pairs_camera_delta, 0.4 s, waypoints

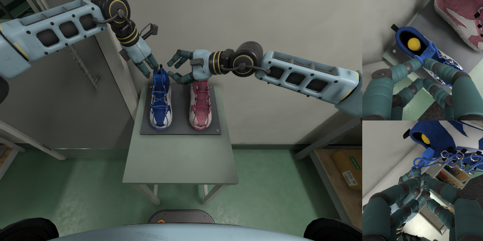R -20 -167 500, -81 -8 58, 0 99 13, 12, tips 19 -14 131, 19 14 131, -19 14 131, -19 -14 131. L -114 -182 557, 23 37 90, 64 64 -43, 1, tips 19 8 130, 19 -9 130, -19 -4 132, -19 6 132. Base. Head 0 55. Camera 1371, 0 -56 -83

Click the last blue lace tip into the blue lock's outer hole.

R: position x=+0 y=+0 z=+0 grip=+1 thumb thumb_x=+0 thumb_y=+0 thumb_z=+0 index index_x=+0 index_y=+0 index_z=+0 middle middle_x=+0 middle_y=+1 middle_z=+1 ring ring_x=+0 ring_y=-1 ring_z=+1 | L: position x=+1 y=+5 z=+7 rotation rx=-0.5 ry=+0.0 rz=+0.0 grip=-1 thumb thumb_x=+0 thumb_y=-11 thumb_z=-5 index index_x=+0 index_y=+16 index_z=-8 middle middle_x=+0 middle_y=+21 middle_z=-12 ring ring_x=+0 ring_y=-20 ring_z=-11 | base forward=+0 left=+0 turn_left=+0.0
